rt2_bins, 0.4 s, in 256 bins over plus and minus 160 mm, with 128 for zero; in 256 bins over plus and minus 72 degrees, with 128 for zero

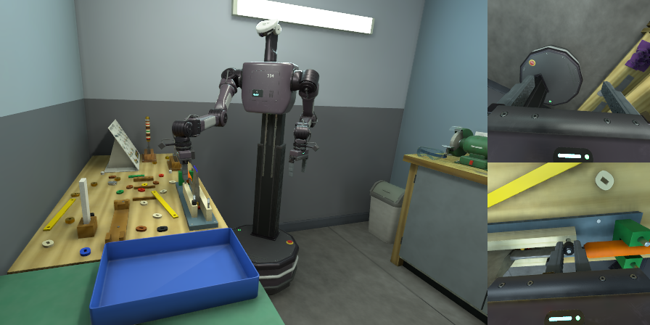R 640 -168 876, -4 4 -100, -75 -67 0, 16. L 222 241 850, 0 0 -100, 93 -36 0, 110. Base. Camera 1604 479 1252, -90 -35 -26, -38 93 5

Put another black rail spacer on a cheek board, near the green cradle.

0 127 129 121 125 125 128 255 128 128 128 128 128 128 0 128 128 128
